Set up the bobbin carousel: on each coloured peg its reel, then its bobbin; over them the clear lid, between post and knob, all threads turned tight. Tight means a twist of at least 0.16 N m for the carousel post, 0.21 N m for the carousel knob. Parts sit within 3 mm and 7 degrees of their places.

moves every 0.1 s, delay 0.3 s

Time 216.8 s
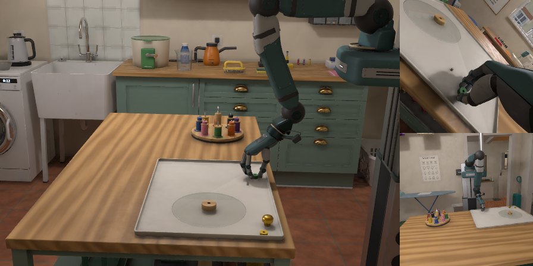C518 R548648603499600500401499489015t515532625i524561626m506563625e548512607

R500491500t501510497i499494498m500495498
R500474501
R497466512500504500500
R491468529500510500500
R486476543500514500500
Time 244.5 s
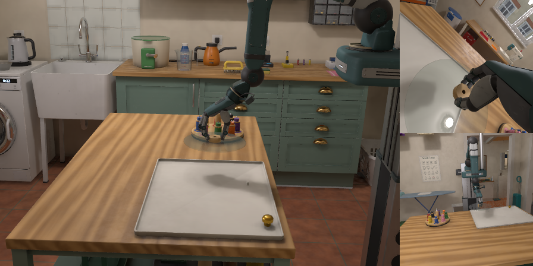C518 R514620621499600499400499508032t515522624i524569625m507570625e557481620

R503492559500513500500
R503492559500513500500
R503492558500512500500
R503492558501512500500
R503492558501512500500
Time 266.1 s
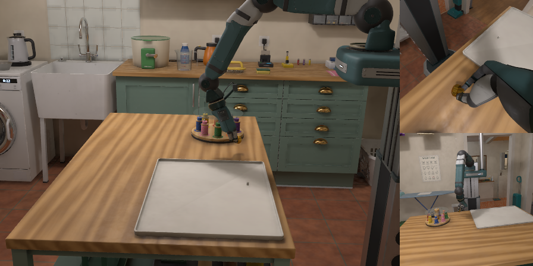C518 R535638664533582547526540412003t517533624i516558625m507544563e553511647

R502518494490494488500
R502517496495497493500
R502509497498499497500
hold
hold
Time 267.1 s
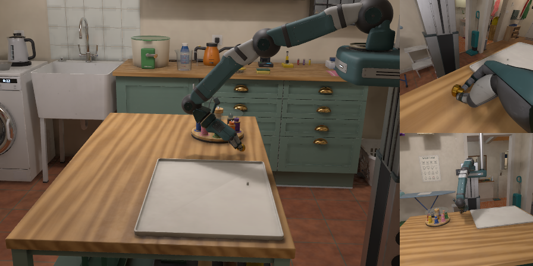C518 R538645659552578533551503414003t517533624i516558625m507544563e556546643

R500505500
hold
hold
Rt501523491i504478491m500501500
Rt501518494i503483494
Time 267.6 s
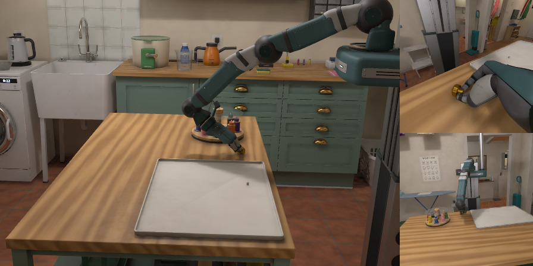C518 R538648659552578533551503414003t517533624i516558625m507544563e558552643

Rt500506498i501494498
Rt500499500i500501500m500499500
Rt501496500i500503499m500499500
Rt501495500i500504500
Rt500483500i500517500m500499505
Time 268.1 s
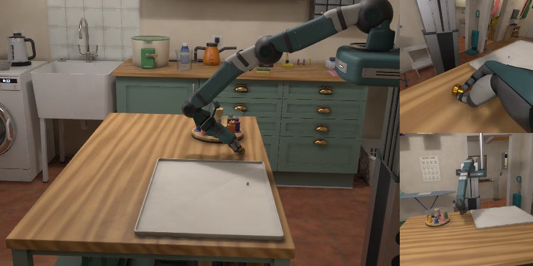C518 R538648659552578533551503414004t516533624i516559626m507545563e558552642

Rt499485500i499517500
Rt499489500m500500509
Ri500505500
Rt499500500i500501500m499501505
Rm499500503
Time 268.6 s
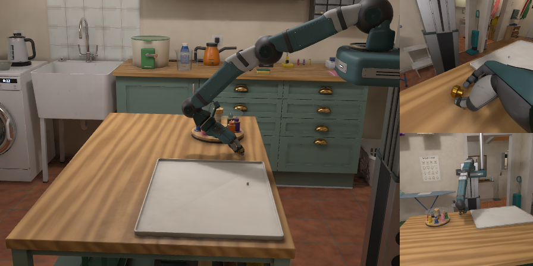C518 R538648659552578533551503414024t516519624i516573626m507543566e558552642

hold
Rm500500501
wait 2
R500483500
R500468500502501501500
R500466500510508504500
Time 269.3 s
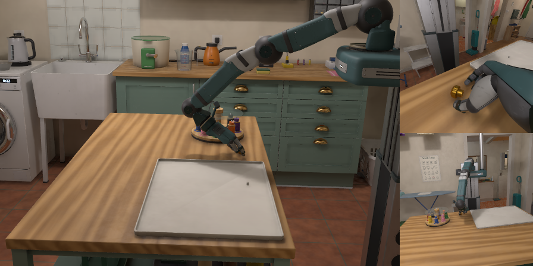C518 R538648659552578533551503414030t515516624i515578625m506543574e558552642

R502475501519516507500
R503485501523521509500
R503494502523524510500
R502498503522525510500
R502498503520526511500
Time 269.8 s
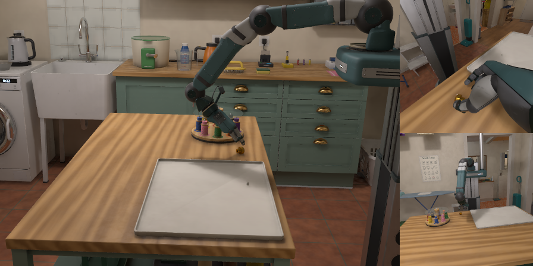C518 R538635659552575540536523410030t515516624i515578625m506544574e552527644

R502497503519528512500
R503497503518529512500
R503498504516529512500
R502498505514529513500
R502497505513530513500
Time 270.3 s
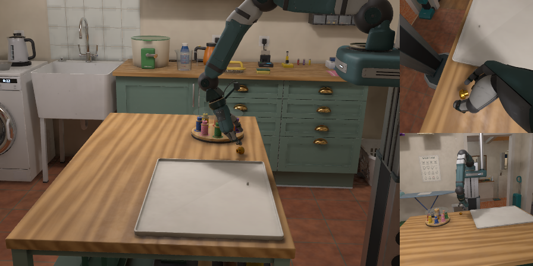C518 R539634660559569541485560421030t515516624i515578625m506544574e553508646

R503497504511531513500
R504497503510531514500
R503497503508531515500
R503497503507531515500
R504497504505531515500
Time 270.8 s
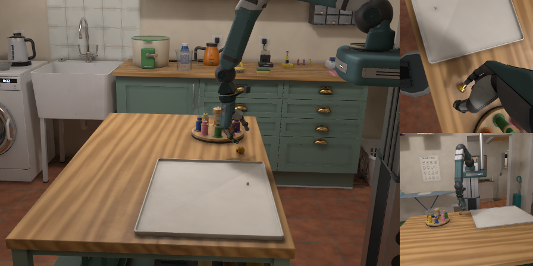C518 R541633661562575524435566461030t515516624i515578625m506544574e558495649

R504497504504531516500
R505497503503531517500
R505497503501531518500
R506498502500530518500
R506498503499529519500
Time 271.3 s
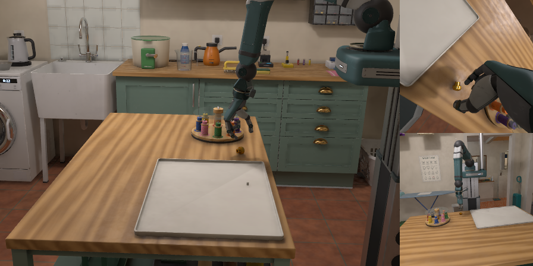C518 R542632662545589501412545514030t515516624i515578625m506544574e562486651

R506498503498529520500
R506498502497529521500
R507499502495528522500
R507502502495526523500
R507505502494524523500
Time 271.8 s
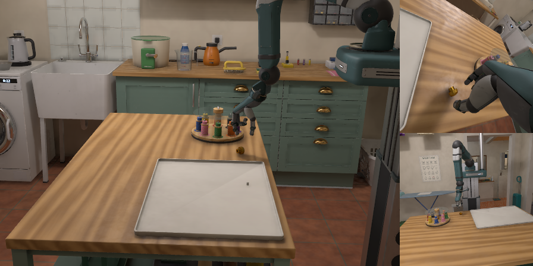C518 R543630662507598484423515561030t515516624i515578625m506544574e565486655

R505512502494519519500
R503517501496513514500
R502513501498506508500
hold
R500501500500500500500
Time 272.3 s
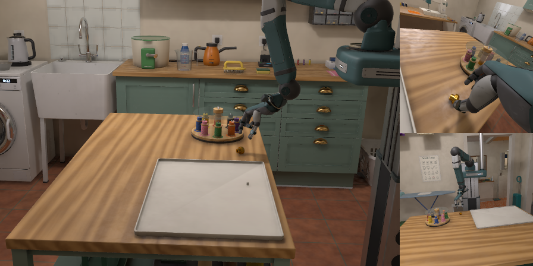C518 R545633663462591481452499588030t515516624i515578625m506544574e563500661

hold
R500500500
R500501501
R498508501
R496516500499501500500
R495520500
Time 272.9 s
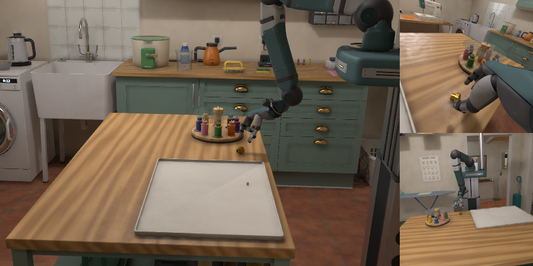C518 R545635663458589481455498590030t515516624i515578625m506544574e562506662

R495520500499501501500
R496519500499501501500
R496517500499501500500
R498511500
hold
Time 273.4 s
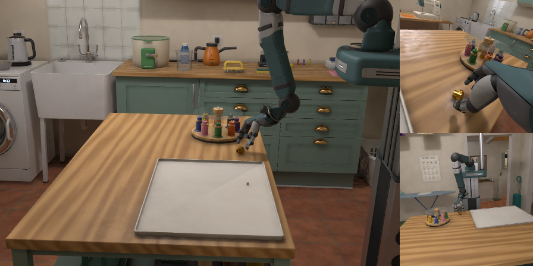C518 R543643663457588480456499590030t515516624i515578625m506544574e561514662

R500500501500500500500
hold
Rt500505500i500495500
hold
Ri500495500
Rt500504500i500495500
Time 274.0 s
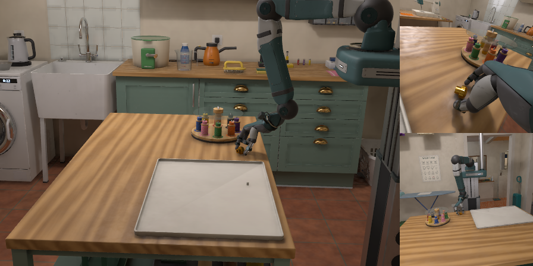C518 R542648663457588479457500590030t515516624i515578625m506544574e560518662

Rt500504500i500495500
Ri500495500
Rt500504500i500495500
Rt500504500i500495500
Rt500504500i500495500
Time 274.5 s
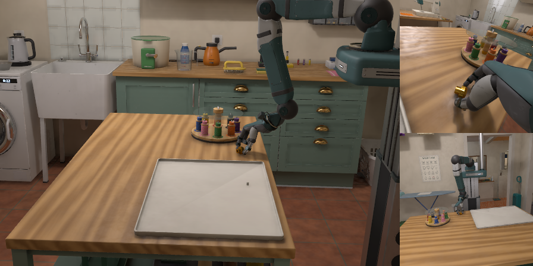C518 R542648663457588479457500590020t515522624i515571625m506544574e560518662

Rt500501500i500499500
Rt501509498i501491498m500500499
Rt501518495i502483494m500500497
R500498500t502524492i503477491
R500487500503497499500m500500497
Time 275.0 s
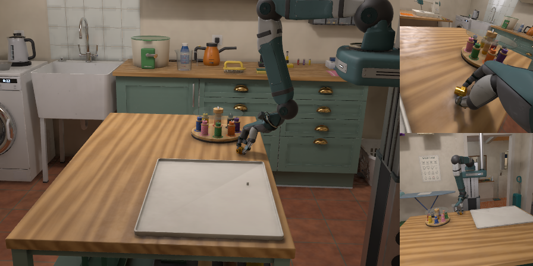C518 R542648663457588479457500590015t515525625i515566626m506544574e560518662

R499477499506493497500t502524492i504478492m500500497
R498481498511487494500m500500497
R497491497516481492500m500500497
R497497497518479492500
R497498497519479492500m500500497
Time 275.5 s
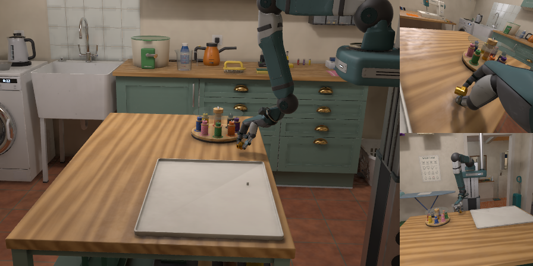C518 R542642663461590482450496587012t515527624i515564625m506544570e560513661

R497498496519479492500
R498498496519479492500
R498499496519479492500m500500497
R498499496519479493500
R498499496520479494500
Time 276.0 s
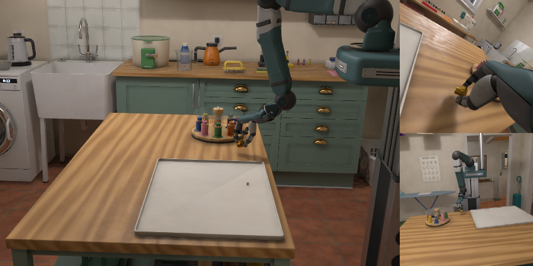C518 R541640663479598503420481557012t515527624i516565625m506544566e559509658

R499500496520480494500m500501499
R499501496521480495500
R500502496522481497500
R500502496522481498500
R500502496523482497500
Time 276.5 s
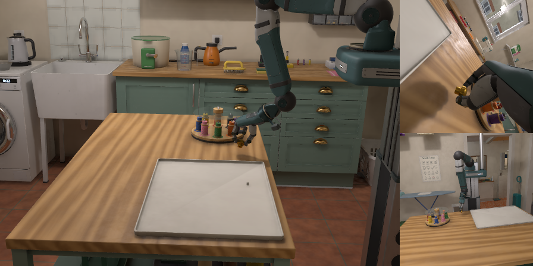C518 R540640662485593532403480515012t515527624i516565625m506544563e557510655

R500502497524482498500
R500503497524483498500
R501504497524484498500
R501504497524485498500
R501510498519489499500
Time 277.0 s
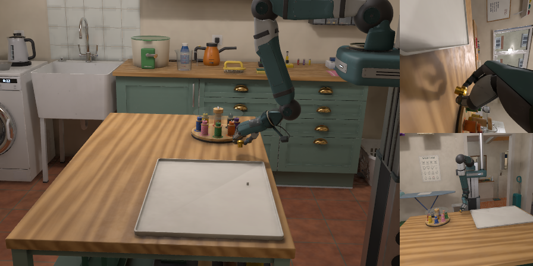C518 R540641661474574562404488474013t515527624i516565625m506545563e555517651

R500516499512494500500
R500512500505497500500
R500504500
hold
hold
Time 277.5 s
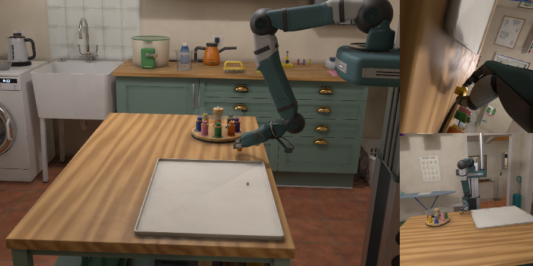C518 R540645661462551577411503454013t515527624i516565625m506545563e554530648

R500502500
R500505500
R500506500
R500505500
R500503500
hold
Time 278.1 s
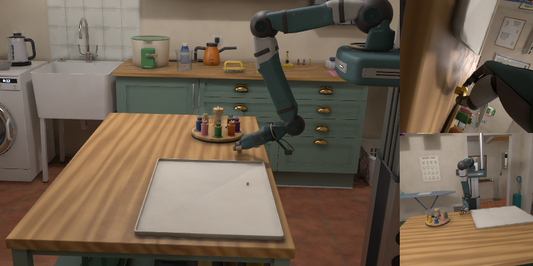C518 R540646661462551577411503454013t515527624i516565625m506545563e554532648

hold
Rt501512497i501488497
Rt499500500i500499500
Rt500498500i500502500
Rt500496500i501504500
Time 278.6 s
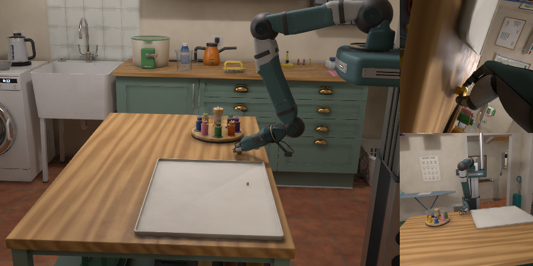C518 R540648661462551577411503454013t515527624i516565625m506545563e555534648

Rt500491500i500510500m500500502
Rt500489500i500512500m500499506
Rt500493500i499508500
Rm500500506
Rm500500506
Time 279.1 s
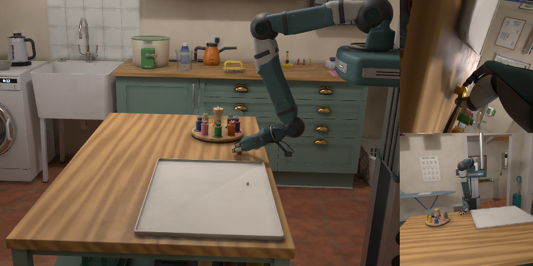C518 R540648661462551577411503454020t515522624i516570626m506545563e555534648

hold
hold
Rt500501500m500500502
Rm500500501
hold
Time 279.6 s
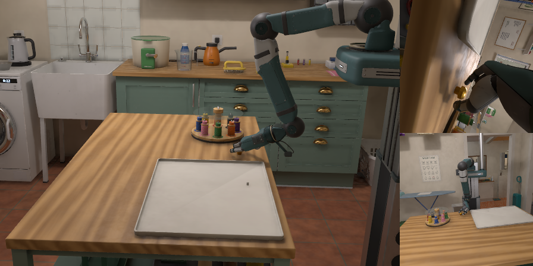C518 R540648661462551577411503454030t515515624i515578625m506544573e555534648

hold
R503485495501499500500
R506470490501498500500
R506467489500497500500
R505471491500498500500
R503483495
hold
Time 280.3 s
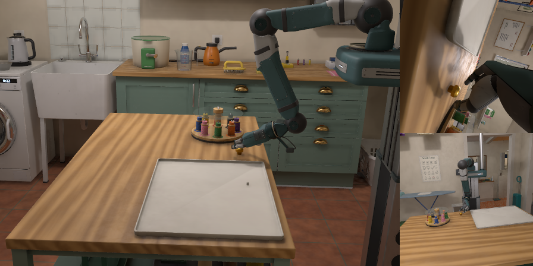C518 R541642659460551576412503452030t515516624i515578625m506544574e553529647

R500499500
hold
R500500500
Rt500497501i501504501m500500504
Rt500489501i503513501m499504522
Rt500479500i505519500m498526543
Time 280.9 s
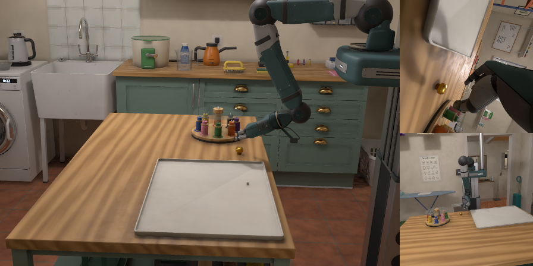C518 R542634656459551575413503450030t515516624i515578625m506544574e552522645

Rt501476498i506522498m499552545
Rt501482498i506516498m500553529
Rm502539509
Rm502520500
Rt500499500i501501500
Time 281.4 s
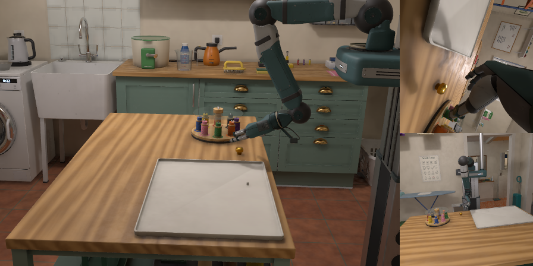C518 R542634656459551575413503450079t515494624i520600625m504577622e552522645

R500500500499501500500t500505501i501495501m501493500
R499500502491505499500t500511501i500488501m500487500
R497500505482511498500t500513501i500488500
R495500507475516498500t500512501i500493499m500488500
R495500508471520498500i500492499m500488500
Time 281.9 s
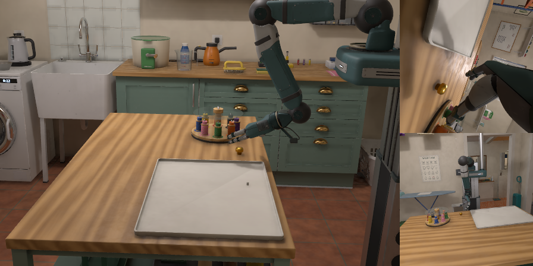C518 R542634656460553575413502451096t515490623i524601626m507601625e552522645

R495500508470522498500i500488500m500488500
R496500508471523499500t499501498i500488500m500489500
R496501509472524499500t499506499i500489500m500495500
R496502509473525498500t500508499i500495500m500496500
R496503509474526498500t500510500i500496500m500498500
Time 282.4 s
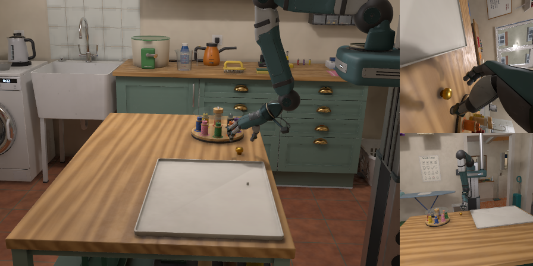C518 R541635659483585550402488486063t516504625i523584625m506582625e555508649

R496503509476526498500t500499500i500499500m500499500
R497505508481522499500t500505500i500496500m500496500
R498505506486517499500t500504500i501500500m500499500
R500504503492510499500
Ri500500499m500500499
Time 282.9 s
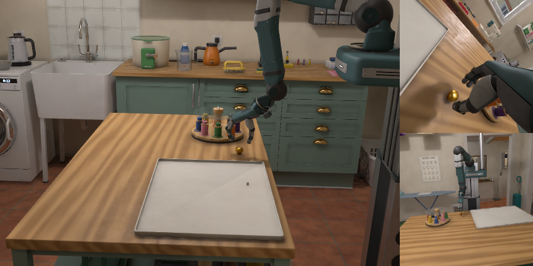C518 R539638662499600510407495536049t515512625i523576625m506576625e559499654

Rt500502500i500501500m500501500
hold
R500501500
R501508499
R502516498
R502518498
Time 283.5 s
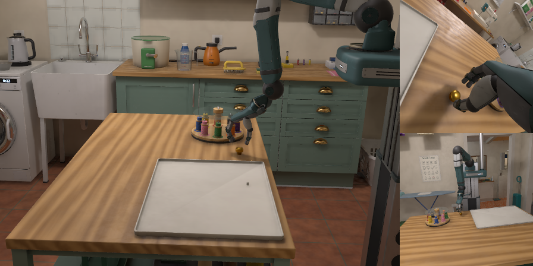C518 R539639663500600500412500548043t515517625i524576625m506576625e560498656

R501516499
R500509500
hold
hold
Rt500505500i500495500m500495500
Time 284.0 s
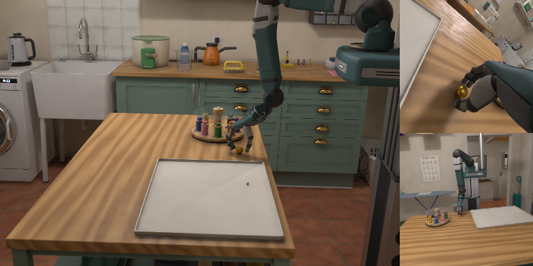C518 R540647662500600500412500547043t515517625i524576625m506576625e559506656

hold
Rt500505500i500495500m500495500
Rt500505500i500495500m500495500
Rt500505500i500495500m500495500
Rt500505500i500495500m500495500
Rt500505500i500494500m500495500
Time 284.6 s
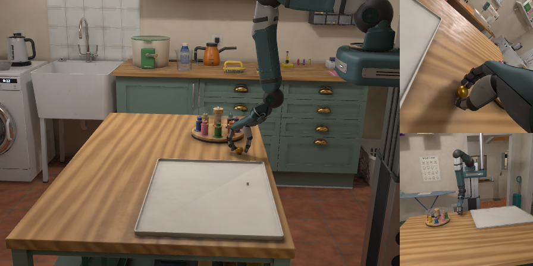C518 R540647662500600500412500547034t515522625i524571625m506571625e559506656

Rt500502500i500495500m500499500
Ri500499500
Rt500507498i499498499m500497499
Rt501512497i499496498m500495498
Rt501511497
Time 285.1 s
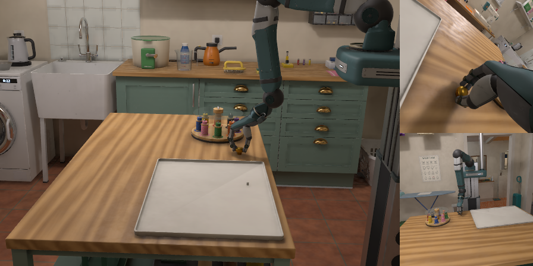C518 R540647662500600500412500547024t515526625i524565626m506566626e559506656

R500498500i499495499m500494498
R500484500
R500468502
R496459512500502500500
R491458523500504500500t501511497i499494498
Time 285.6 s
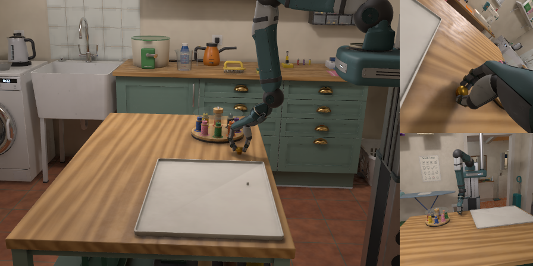C518 R540646662500600500412500547023t516528624i524565625m507566625e559506656

R487463533500506500500t501512497m499494498
R485468540500507500500t501514497i499493498m499493498
R484472544500507500500
R484474545500507500500
R484475545500506500500
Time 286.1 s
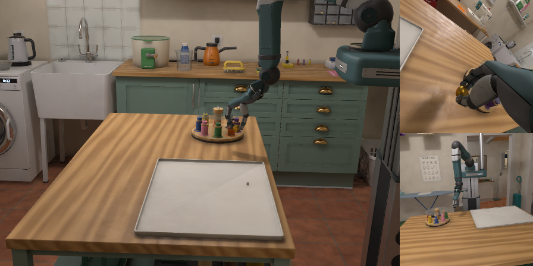C518 R536626673500600500415500553022t515528624i524565625m506565625e566487658

R485474546500506500500
R485475546500505500500
R484476546501505500500
R484483547500505500500
R484492545500505500500
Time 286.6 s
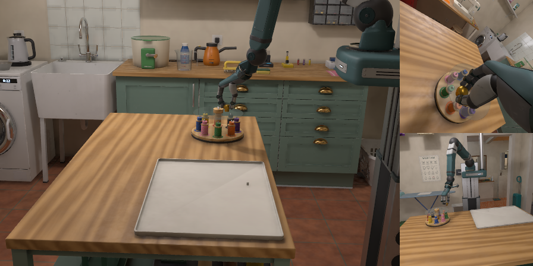C518 R527612697500600500422500563022t515528625i524565625m506565626e575477662

R490509530
R497521513
R500517502
hold
hold
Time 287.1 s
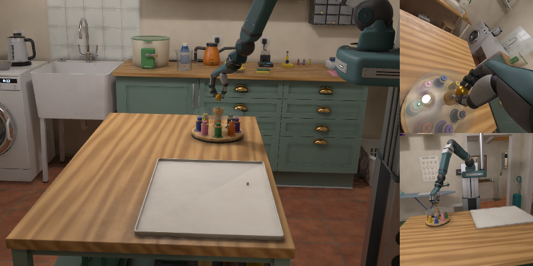C518 R521609717501600499427501569022t515528625i524565625m506565626e578480668

R501500500
hold
hold
R500502500
R500504500
R500505500
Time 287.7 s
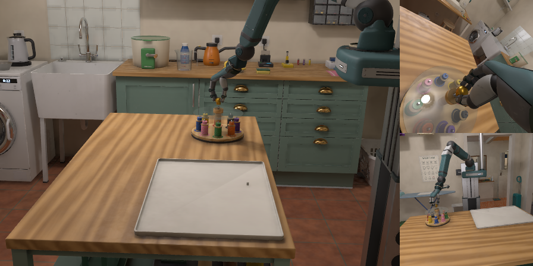C518 R521612717500600500427500568022t515528625i524565625m506565626e577484669

R500505500
R500505500
R500505500t500513496
hold
hold
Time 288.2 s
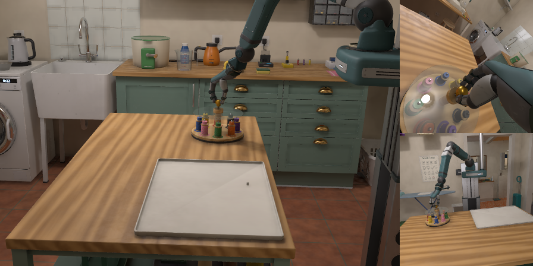C518 R521614717500600500427500568022t515528625i524565625m506565626e576485670

hold
Rt500510498i499495499m500495498
Rt500503499i500498499m500498499
Rt500499500i500501500m500501500
Rt500497500i500503500m500503500
Rt500495500i500505500m500505500
Rt500494500i500507500m500507500
Rt500496500i500505500m500505500
Rt500499500i500502500m501502500
hold
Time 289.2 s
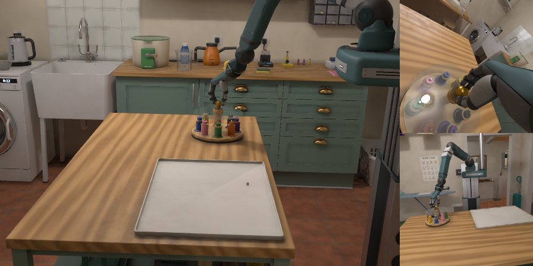C518 R521616717500600500427500568028t515525625i524568625m506568625e576486670

hold
R499500499501493494500
R498499499502484487500
R497499500501479483500
R497499500501477482500
R497499500500475482500
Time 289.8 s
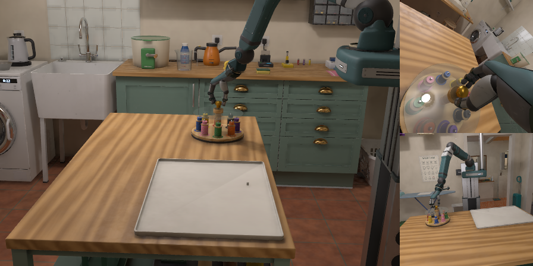C518 R521616717504600501425502566036t515521625i524572625m507572625e575486670

R497499499499475483500
R498500499498474483500
R498500499498474484500
R498500499497474485500
R498500499496473486500
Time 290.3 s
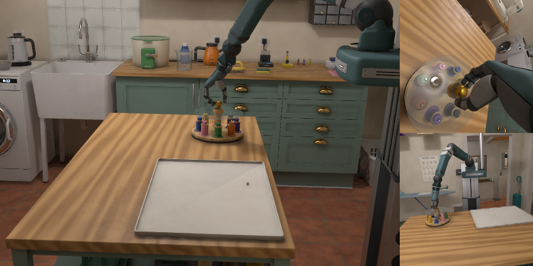C518 R520615717533594510409529529035t515522625i524572625m507572625e573490669

R499501499495473487500
R499502499494474488500
R499502499494477490500
R500503499495481492500
R500502499497489496500
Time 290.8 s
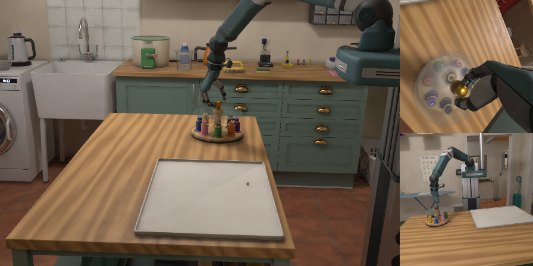C518 R520615717549584525418554481035t515522625i524572625m507572625e569499670

hold
hold
hold
R500500500500501500500t500506500i500495500m500495500
hold
